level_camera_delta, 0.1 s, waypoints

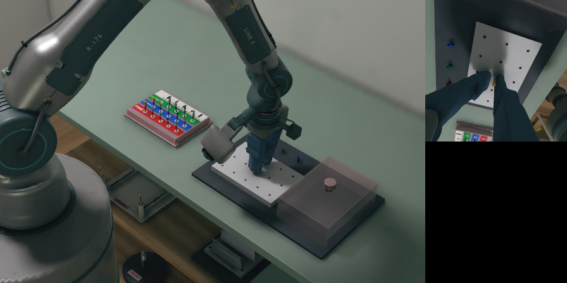R 106 1041 1158, -4 100 5, -68 1 -73, 12. Camera 1081, 1 64 77, 100 -1 0

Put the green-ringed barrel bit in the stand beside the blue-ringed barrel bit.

R500500500500500500488
